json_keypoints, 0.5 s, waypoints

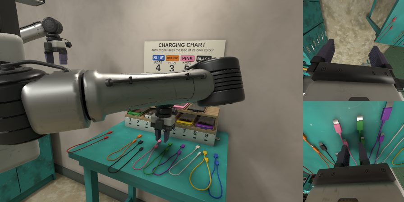R 525 -224 52, 0 0 -100, 16 -99 0, 26. L 400 366 358, 0 0 -100, 16 -99 0, 94. Base. Camera -54 -552 383, 80 54 -24, 56 -82 3
{"right": {"points": [524.9, -223.9, 172.4, 521.6, -201.0, 52.4, 528.9, -246.8, 52.5]}, "left": {"points": [400.3, 365.3, 478.1, 409.2, 309.6, 357.8, 391.1, 422.2, 358.3]}, "base": [0.0, 0.0, 0.000]}

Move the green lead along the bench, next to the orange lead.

{"right": {"points": [527.5, -248.8, 162.4, 524.2, -225.9, 42.4, 531.5, -271.7, 42.5]}, "left": {"points": [400.2, 365.1, 478.7, 409.1, 309.4, 358.4, 391.0, 422.0, 359.0]}, "base": [-0.4, -0.1, 0.000]}
